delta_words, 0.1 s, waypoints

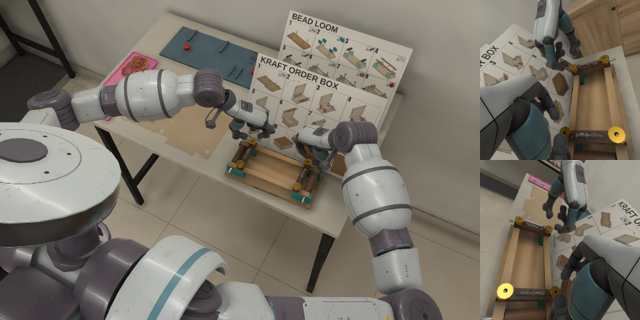R 160 1148 713, 0 100 0, -62 0 79, 16, tips 24 33 133, 26 83 135, 9 55 93. L -13 1151 800, 0 100 0, -100 0 -4, 15, tips 24 -33 133, 26 -83 135, 9 -54 93. Base. Camera 2068, -4 85 53, 100 5 0

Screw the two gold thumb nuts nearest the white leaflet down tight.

R down 8 away 1 tipaway 1 cw 2 close 1t500500500i500500500m500500500 L right 1 down 5 away 1 tipaway 0 close 1t500499500i500500500m500500500 B499500500
